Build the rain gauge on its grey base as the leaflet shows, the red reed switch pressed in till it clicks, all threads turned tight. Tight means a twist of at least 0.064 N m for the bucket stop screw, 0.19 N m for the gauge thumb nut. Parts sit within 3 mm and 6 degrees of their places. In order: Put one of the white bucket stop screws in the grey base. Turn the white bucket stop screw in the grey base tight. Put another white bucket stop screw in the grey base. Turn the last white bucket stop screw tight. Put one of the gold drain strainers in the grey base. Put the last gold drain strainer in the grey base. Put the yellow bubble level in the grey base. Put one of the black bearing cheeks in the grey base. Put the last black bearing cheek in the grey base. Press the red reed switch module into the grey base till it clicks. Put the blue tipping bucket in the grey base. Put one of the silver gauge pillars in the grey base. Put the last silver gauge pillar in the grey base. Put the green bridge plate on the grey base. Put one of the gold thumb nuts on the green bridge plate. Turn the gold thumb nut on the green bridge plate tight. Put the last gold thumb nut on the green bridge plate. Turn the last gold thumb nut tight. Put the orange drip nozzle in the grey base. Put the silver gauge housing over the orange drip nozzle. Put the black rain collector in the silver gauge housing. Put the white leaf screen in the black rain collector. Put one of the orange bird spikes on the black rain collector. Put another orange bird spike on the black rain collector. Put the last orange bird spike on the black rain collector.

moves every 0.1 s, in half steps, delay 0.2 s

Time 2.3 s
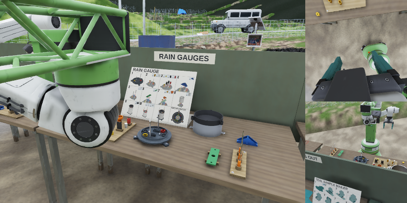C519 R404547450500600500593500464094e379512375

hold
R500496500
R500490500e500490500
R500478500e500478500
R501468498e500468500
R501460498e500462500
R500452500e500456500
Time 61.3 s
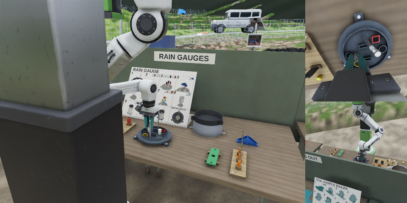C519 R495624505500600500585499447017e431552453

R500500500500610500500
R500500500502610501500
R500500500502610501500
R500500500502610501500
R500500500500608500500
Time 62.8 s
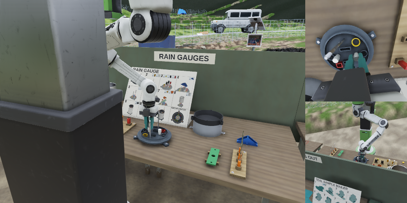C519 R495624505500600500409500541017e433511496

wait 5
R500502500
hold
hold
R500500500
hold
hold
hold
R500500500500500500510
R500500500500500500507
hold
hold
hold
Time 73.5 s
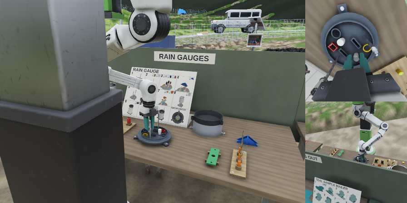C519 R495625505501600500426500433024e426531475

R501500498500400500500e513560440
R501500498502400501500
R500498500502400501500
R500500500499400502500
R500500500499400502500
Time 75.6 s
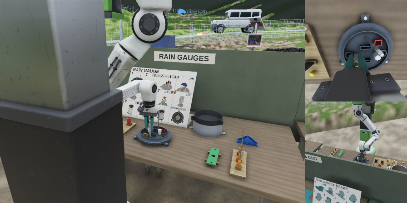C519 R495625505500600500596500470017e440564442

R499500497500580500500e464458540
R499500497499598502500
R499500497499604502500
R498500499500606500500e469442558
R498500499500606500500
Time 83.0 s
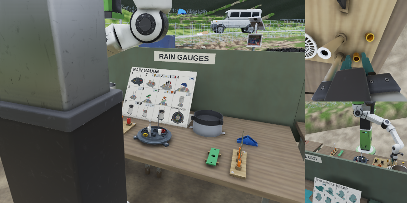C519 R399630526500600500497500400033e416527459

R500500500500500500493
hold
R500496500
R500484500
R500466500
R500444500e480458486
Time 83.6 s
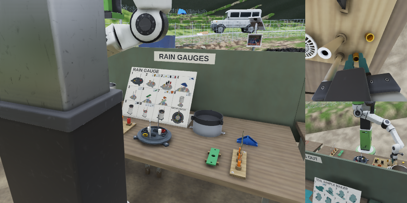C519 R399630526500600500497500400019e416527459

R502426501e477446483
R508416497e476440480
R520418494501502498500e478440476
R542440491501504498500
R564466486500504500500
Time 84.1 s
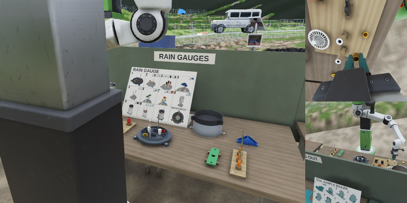C519 R400612526499600500497500400019e411515455

R590492482498506499500
R607506479498510499500e498488504
R617516475500510500500e501494512
R623518473500510500500e504502515
R625518474501510498500e507508523
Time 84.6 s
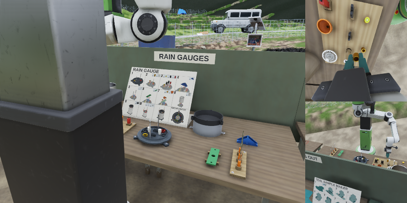C519 R422607521499600500490500400019e408507451

R625518474498510499500
R625518474498510499500
R625518472500512500500
R625518472500512500500
R620516474500510500500
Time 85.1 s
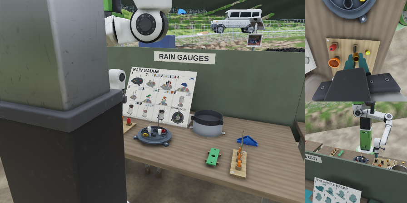C519 R456613514500600500481500402019e411510459

R607514479500508500500
R591512480498508499500
R569512484
R549512490501504498500
R527518495
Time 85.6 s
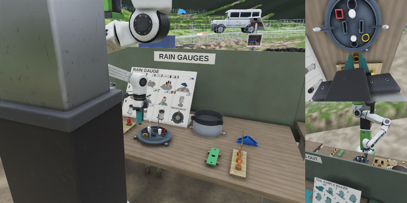C519 R484617508500600499472499404019e419519472

R510524498
R502524501
R500520500
R498514499
hold
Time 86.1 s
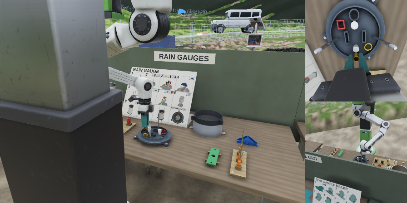C519 R489622507500600500471500404019e423525475

R500500500
R500500500
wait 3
R500504500
R500508500
R500508500
R500508500
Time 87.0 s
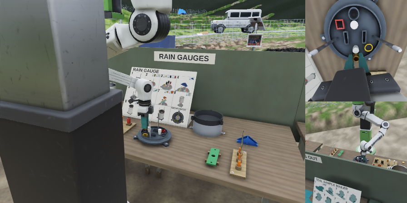C519 R489624507500600500471500404019e423526475

R500508500
R500510500
R500510500
R500508500
hold
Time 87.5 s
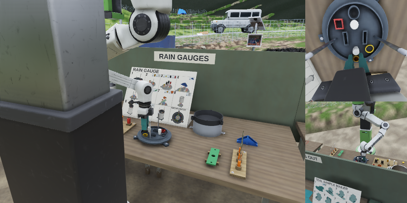C519 R489627507500600500471500404019e424528475

hold
R501502498499500502510
R501502498499500502508
R501502498500500500500
hold
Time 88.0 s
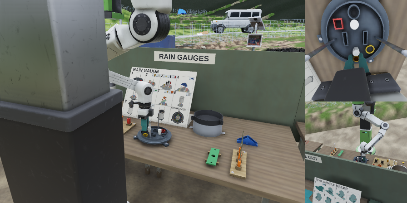C519 R489628507500600500471500404019e424529475

hold
hold
R500496500
R498484499
R496470500500500500507
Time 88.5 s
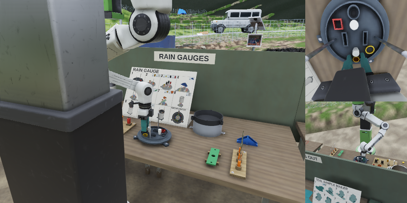C519 R489628507500600500471500404027e424529475

R486456502
R470450504
R445460505
R421476508
R398488510
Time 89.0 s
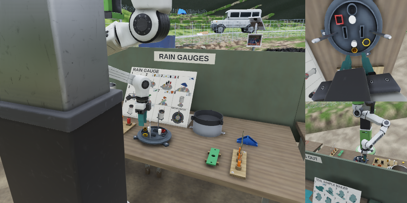C519 R484618508500600500471500404034e421522474

R382492511
R375492512
R375492512e475462449
R375494512e481472451
R373494512e485480456
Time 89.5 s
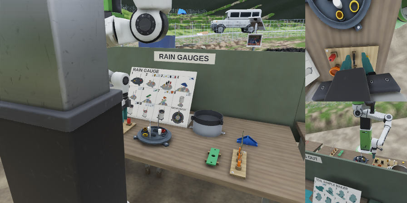C519 R455615511500600500471500404034e411511460

R378492511
R385494510
R403502510
R421512508
R447532504
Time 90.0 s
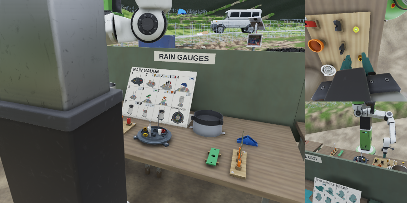C519 R422614514500600500471500404034e408506449

R471548502e508534506
R488544501e508528511
R496530500e506522505
R500516500e504512506
R502508501
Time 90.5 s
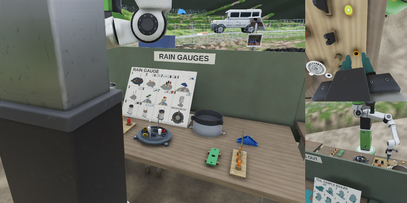C519 R412623514500600500471500404034e409514449

hold
R500500500
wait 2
R500512500
R500524500
R500528500
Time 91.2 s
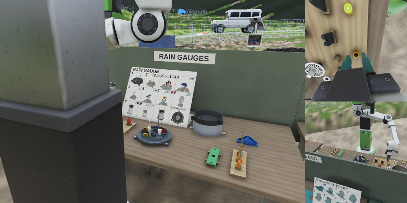C519 R412624515500600500471500404034e410516449

R500524500500500500481
R498514499
R501504498
R501500498
hold
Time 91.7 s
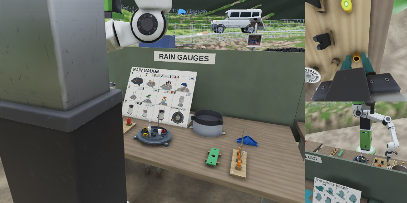C519 R412630515500600500471500404034e411520450

hold
hold
hold
R500498500500500500494
R500484500
R504470500
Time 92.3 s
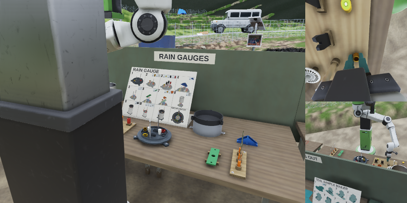C519 R412630514500600500471500404019e411520450

R515456496e487462494
R531450495
R558458489
R582472485
R601482481e499478513
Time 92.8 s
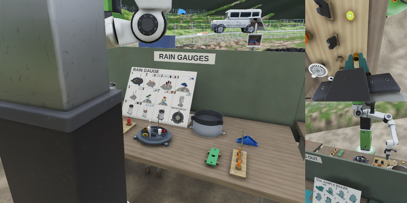C519 R417621514500600500471500404019e409513449

R614484478e502480525
R621486477
R622484475
R623484478
R623484478
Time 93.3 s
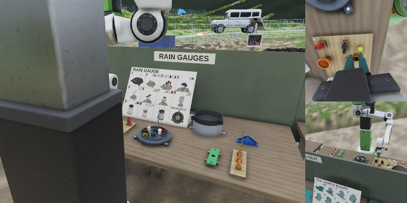C519 R446616508500600500471500404019e409508453

R621484477
R621484477
R621486477
R623486478
R621484477
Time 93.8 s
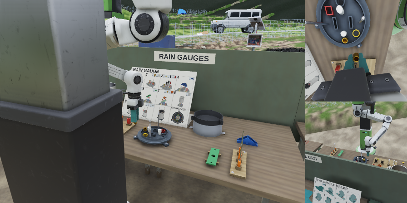C519 R479612502500600500471500404019e414513465

R614488478
R597500481
R580516484
R556536489
R534550494
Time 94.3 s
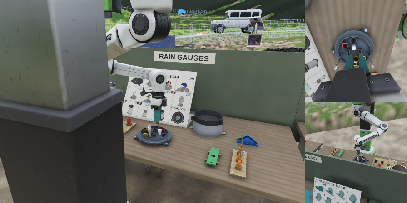C519 R508610497500600500471500404019e429527483

R515548496
R505536498
R500526500
R500520500
R500512500
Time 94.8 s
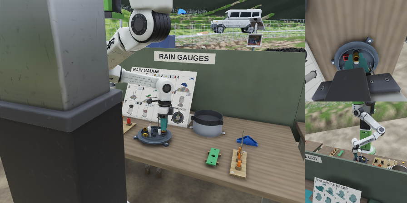C519 R515621495500600500471500404019e437536486

R500506500
hold
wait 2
R498502499
R498506499
R500508500
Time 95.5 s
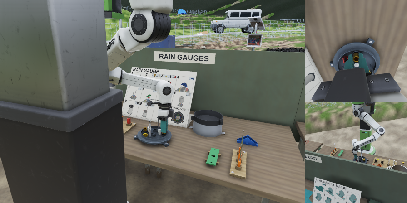C519 R515624495500600500471500404019e438538486

R500508500
R500508500
R500508500
R500510500
R500510500
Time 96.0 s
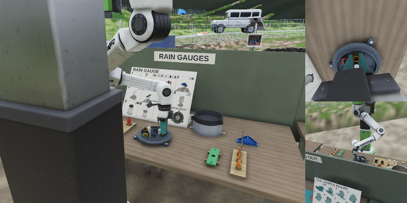C519 R515626495500600500471500404019e438538485

R500506500
hold
R500502500
hold
hold
R500500500
hold
hold
hold
R500500500500500500510
R500500500500500500508
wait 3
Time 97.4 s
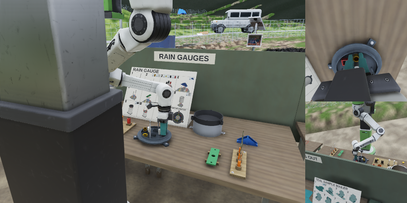C519 R515628496500600500471500404019e438539485

hold
R500494500
R500482500
R497464501500498500507
R491448505500492500500
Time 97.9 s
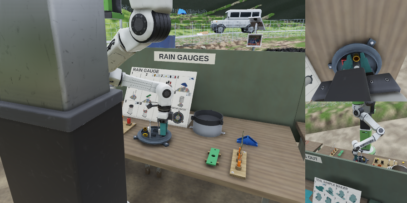C519 R515627496500600500471500404027e438539485

R482442509500482500500
R473454516500470500500
R460472523500460500500
R448488531500448500500
R437500535500438500500
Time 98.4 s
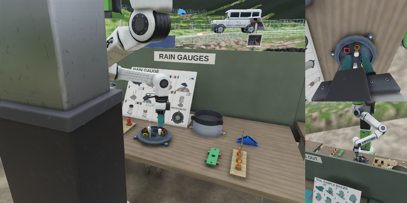C519 R510615498500600500488500401034e433534484

R431504539500432500500
R429504540500428500500
R428502541500428500500
R427502539499428502500
R420504535499428502500
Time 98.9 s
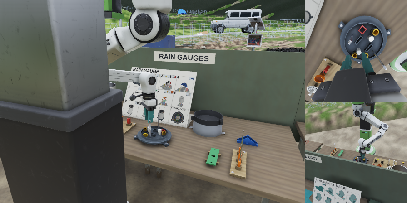C519 R493614508500600500547500412034e424535469

R409504526500430500500
R394504510502436501500
R386504493502448501500
R385504477500464500500
R395504464500478500500
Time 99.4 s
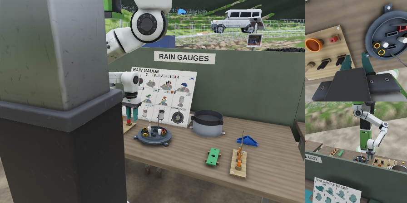C519 R467616514500600500590500457034e420537453

R413506459500488500500
R435512465
R458528476
R477536487
R490534493
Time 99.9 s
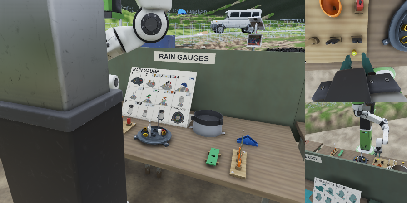C519 R444618506501600500596499472034e415534433

R499526497
R502514501
R499504502
hold
R500500500
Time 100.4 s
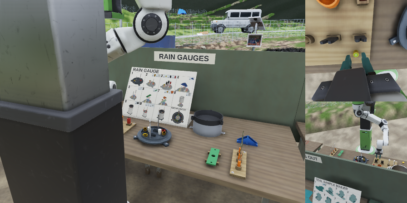C519 R442625505501600500596499471034e417537432

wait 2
R501510498
R501522498
R500526500
R500522500500500500481
R501512498
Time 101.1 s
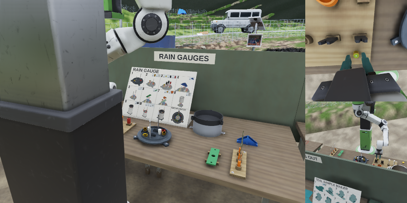C519 R442628504500600500596500471034e417538432

hold
hold
hold
hold
hold
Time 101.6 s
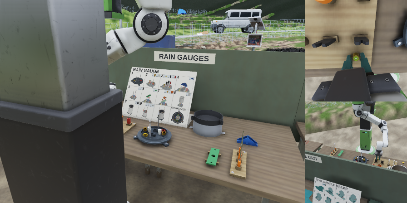C519 R442631504500600500596500471023e418539432

hold
R500498500500500500494
R500486500
R504476500500496500500
R512478499500488500500
R521484497500478500500
R534488494500468500500
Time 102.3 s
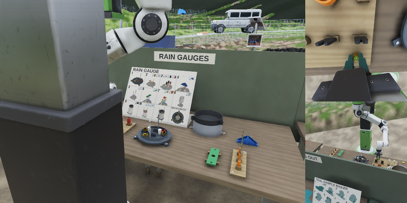C519 R442628504500600500596500472019e418538432

R546490491499458502500
R559490488500446500500
R568488487500436500500
R572488487500432500500
R573488485500430500500
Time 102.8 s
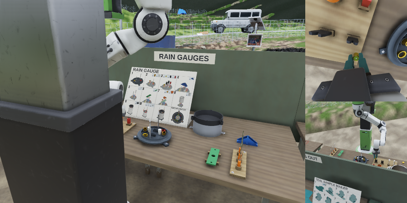C519 R453625502500600500600500506019e421544429

R573486485498430499500
R573486485498430499500
R572488487500432500500
R570488486500434500500
R562490489500442500500
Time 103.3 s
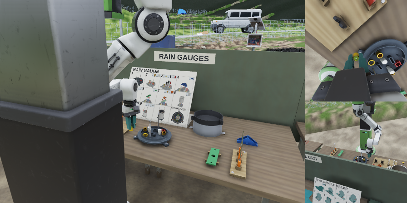C519 R472621499500600500576500565019e434559425

R551492491500450500500
R537496491498462499500
R527500495498474499500
R517512497500486500500
R508522497
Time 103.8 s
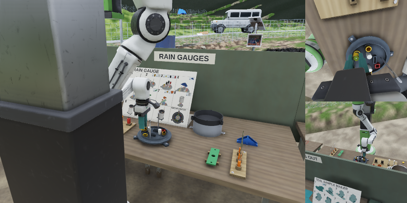C519 R487619496500600500535500594019e447569423

R501524498
R500520500500500500500
R499512502
hold
R500502500
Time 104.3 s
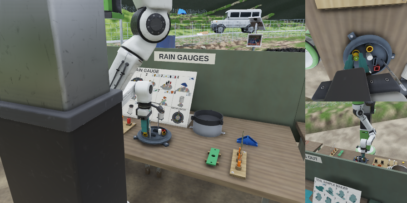C519 R490624495500600500529500596019e449570423

hold
hold
hold
R498502499
R499506497
R501508498
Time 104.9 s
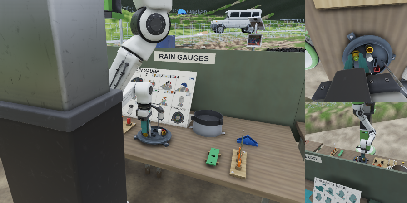C519 R490625496500600500529500596019e449570423

R501508498
R500510500
R500510500
R500508500
hold
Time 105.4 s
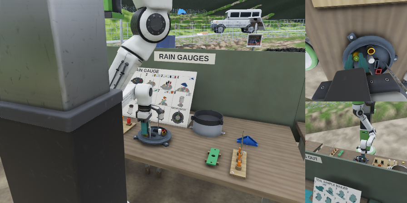C519 R490627495500600500529500596019e449570422

hold
R500500500
hold
hold
hold
R500500500500500500510
R500500500500500500508
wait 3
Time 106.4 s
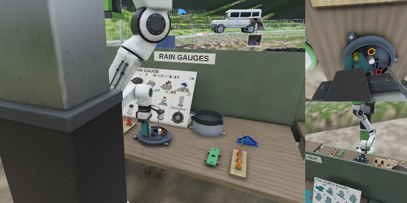C519 R490628495500600500529500596024e449570422

hold
R500494500
R498484499
R492476503500500500493
R482474511500502500500
R464474521500504500500
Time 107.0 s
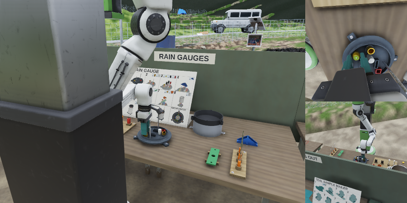C519 R490626495500600500529500596027e449570422

R444476529500504500500
R429476538500506500500
R416472547500508500500
R408468550500510500500
R411470549502510501500
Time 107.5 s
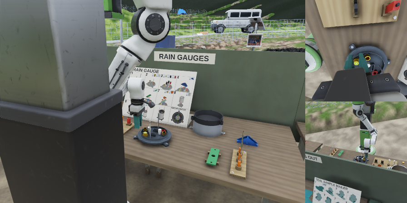C519 R478619502501600500532500595020e445568425

R421474542502508501500
R436478534500506500500
R451486526500504500500
R470502517
R482514509501502503500
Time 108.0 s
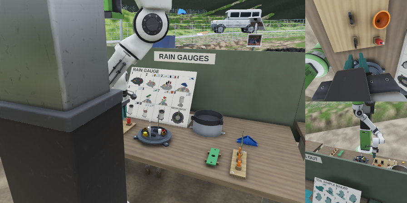C519 R456612514501600500540500592020e437562433

R491520505
R497520501
R501512498
R501504498
hold
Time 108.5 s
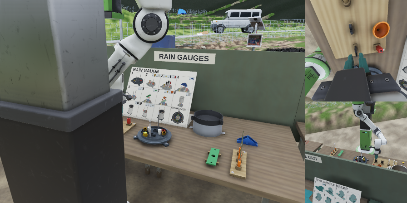C519 R451615516500600500541500591020e436561435

R502500501
hold
R500500500
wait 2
R500516500
R500534500
R501540498
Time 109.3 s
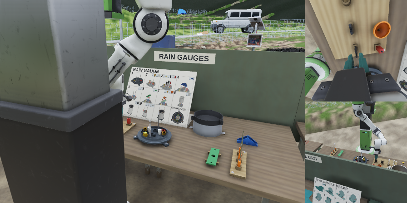C519 R451616516500600500541500591020e436561434

R500534500500500500480
R500520500
hold
hold
hold
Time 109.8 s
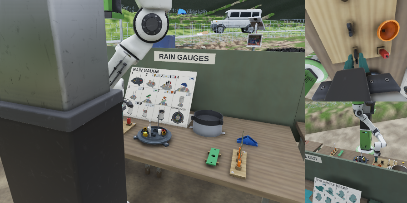C519 R451624516500600500541500591020e439563434

hold
R500496500
R500484500
R501468498
R510456498
